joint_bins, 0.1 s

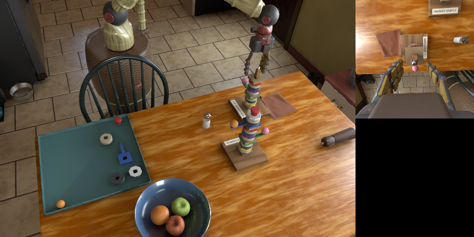R joints -25 39 17 52 1 72 44, 717 331 234, -2 1 -100, -32 -95 0, 71. Torso joints 162. Base. Camera 1381 -679 1130, -53 43 -73, 63 78 1

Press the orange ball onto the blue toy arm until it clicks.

131 118 132 138 128 124 125 81 128 128 128 128
